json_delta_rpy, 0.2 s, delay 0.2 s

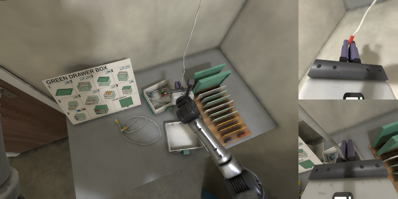R 590 -16 204, 87 38 -31, 40 -91 0, 3. L 639 2 789, 45 -28 -85, -4 94 -33, 5. Base. Head 17 66. Camera 217 18 802, 39 12 -91, 30 -95 0

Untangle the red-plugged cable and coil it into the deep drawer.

{"right": {"position": {"x": 16.2, "y": 0.2, "z": -25.4}, "grip": 0.01}, "left": {"position": {"x": 10.5, "y": 0.3, "z": -25.4}, "rotation": {"roll": -0.6, "pitch": 2.2, "yaw": 3.5}, "grip": 0.00}}
